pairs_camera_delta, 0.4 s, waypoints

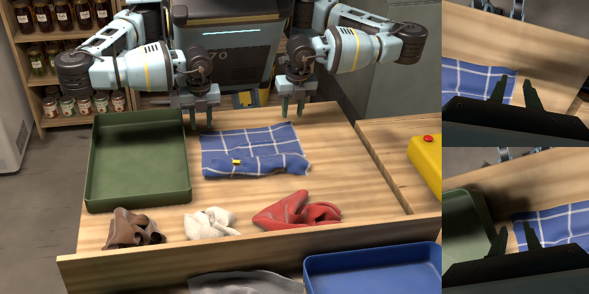R -57 -67 1353, 2 76 65, 99 -11 9, 34. L 212 -103 1384, -1 75 66, 99 -8 11, 34. Base. Camera 832, -1 -78 -62

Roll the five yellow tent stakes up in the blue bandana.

R: position x=+2 y=+19 z=+27 rotation rx=+0.0 ry=-0.1 rz=-0.1 | L: position x=-7 y=+23 z=+24 rotation rx=+0.0 ry=+0.1 rz=+0.1 | base forward=+0 left=+0 turn_left=+0.0
